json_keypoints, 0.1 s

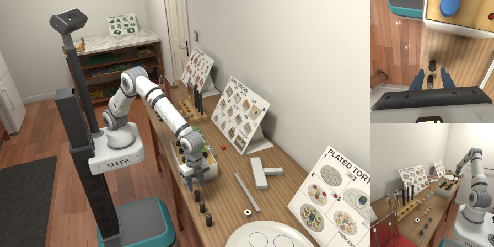R 319 -554 87, -1 0 -100, 98 20 -1, 42. Base. Camera 87 -1404 920, 21 83 -51, 95 -30 -10
{"arm": {"points": [320.1, -554.5, 207.4, 289.2, -560.4, 87.5, 349.5, -548.2, 87.2]}, "base": [0.0, 0.0, 0.000]}

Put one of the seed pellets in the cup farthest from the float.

{"arm": {"points": [319.8, -554.5, 186.8, 289.4, -560.6, 66.9, 349.7, -548.5, 66.8]}}
